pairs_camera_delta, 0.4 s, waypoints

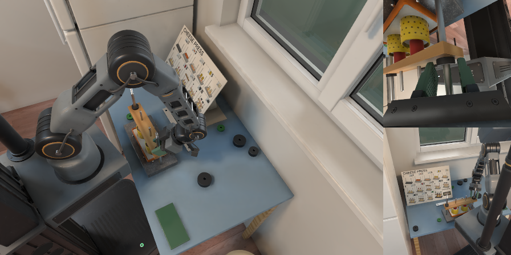R -123 71 935, -73 39 56, -1 81 -59, 37. Base. Camera 965, 3 -59 -81

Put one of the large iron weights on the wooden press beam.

position x=+3 y=-13 z=-18 rotation rx=+0.2 ry=+0.3 rz=-0.2 grip=+4 | base forward=+0 left=+0 turn_left=+0.0
